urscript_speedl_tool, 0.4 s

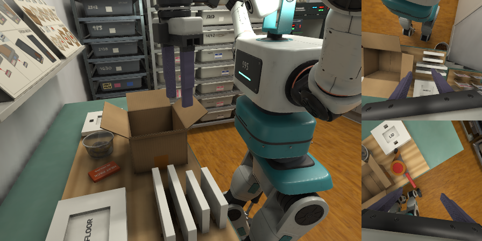R -21 161 1024, 0 100 0, 42 0 91, 128. L -10 170 462, 1 100 0, 51 0 -86, 64. Base. Camera 488, -2 45 89, 100 3 0

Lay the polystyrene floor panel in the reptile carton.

speedl(in_tool([0.000, 0.000, 0.000, 0.00, 0.00, 0.00]), a=5) # right
rq_move(0) # right
speedl(in_tool([-0.159, -0.002, 0.071, 0.00, -0.01, -0.70]), a=5) # left
rq_move(128) # left
set_base([0.000, 0.000, 0.000])
